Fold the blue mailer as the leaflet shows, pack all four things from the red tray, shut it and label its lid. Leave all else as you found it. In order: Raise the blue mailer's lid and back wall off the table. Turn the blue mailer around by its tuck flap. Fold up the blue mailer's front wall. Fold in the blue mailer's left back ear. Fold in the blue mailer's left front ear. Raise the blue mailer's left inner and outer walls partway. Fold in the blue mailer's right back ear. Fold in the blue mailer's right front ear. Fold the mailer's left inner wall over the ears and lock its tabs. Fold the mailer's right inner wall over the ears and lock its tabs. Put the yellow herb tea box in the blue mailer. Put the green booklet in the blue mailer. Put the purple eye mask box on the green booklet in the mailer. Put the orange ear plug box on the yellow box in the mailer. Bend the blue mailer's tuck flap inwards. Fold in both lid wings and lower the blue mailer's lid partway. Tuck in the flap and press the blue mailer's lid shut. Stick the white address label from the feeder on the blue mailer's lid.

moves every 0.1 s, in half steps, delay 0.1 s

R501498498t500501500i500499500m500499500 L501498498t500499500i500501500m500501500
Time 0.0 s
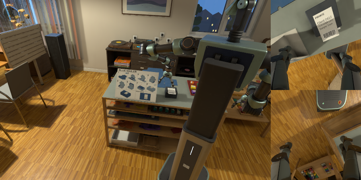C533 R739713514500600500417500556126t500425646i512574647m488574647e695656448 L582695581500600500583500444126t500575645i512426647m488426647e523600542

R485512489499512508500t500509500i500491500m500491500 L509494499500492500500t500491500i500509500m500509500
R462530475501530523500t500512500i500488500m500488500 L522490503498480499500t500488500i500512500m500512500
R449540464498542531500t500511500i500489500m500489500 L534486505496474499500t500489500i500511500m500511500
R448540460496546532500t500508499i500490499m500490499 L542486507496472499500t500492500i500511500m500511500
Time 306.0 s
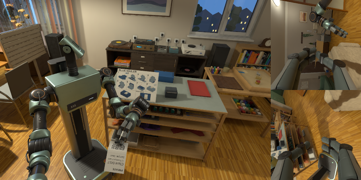C533 R461681326561572532459564435030t500476645i512523647m488523646e390668373 L488634357461513409502599514000t500507644i512494646m488494647e475678459

R501498504 L503498505
R500498506 L502500507
hold
L501498504
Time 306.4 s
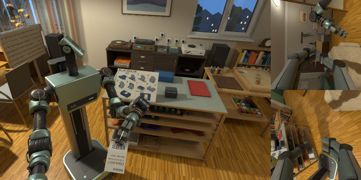C533 R461681326561572532459564435030t500476645i512523647m488523646e390668373 L488634357461514409501599514000t500507644i512494646m488494647e475678459

hold
hold
B499500500
B494499500
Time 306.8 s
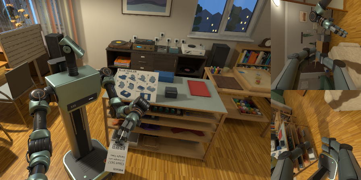C533 R461681326561572532459564435030t500476645i512523647m488523646e390668373 L488634357461514409501599514000t500507644i512494646m488494647e475678459

B486499500
B477498500
B468497500
B459496500
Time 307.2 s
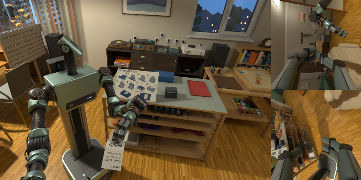C533 R456681330561572532459564435030t500476645i512523647m488523646e385669376 L484634361461514409501599514000t500507644i512494646m488494647e471678463

B452495500
B446494500
B441494500
B437494500
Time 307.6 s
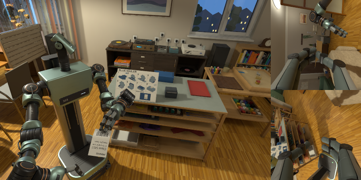C533 R439681345561572532459564435030t500476645i512523647m488523646e370669389 L467634375461514409501599514000t500507644i512494646m488494647e456678475

B434494500
B431493500
B432493500
B431493500
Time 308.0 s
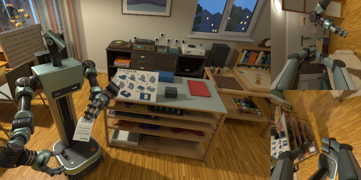C533 R414681366561572532459564435030t500476645i512523647m488523646e342668413 L441634397461513409502599514000t500507644i512494646m488494647e428678499

B433494500
B433493500
L498496508 B439494500
B443494500
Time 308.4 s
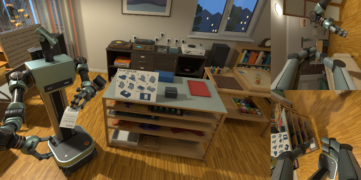C533 R392681385562572532459564435030t500476645i512523647m488523646e321668431 L419634416461513409502599514000t500507644i512494646m488494647e406678518

B449495500
B455496500
B464497500
B472497500
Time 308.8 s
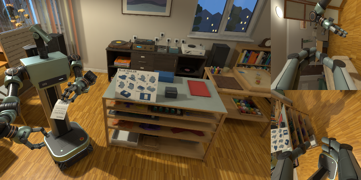C533 R378681397562572532459564435030t500476645i512523647m488523646e308668442 L405634428461514409502599514000t500507644i512494646m488494647e394678528

B479498500
B488499500
hold
B498502500
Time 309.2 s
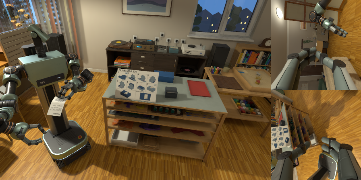C533 R372681402562572532459564435030t500476645i512523647m488523646e301668448 L399634433461513409502599514000t500507644i512494646m488494647e387678535

B496506500
B493510500
B491513500
B487516500
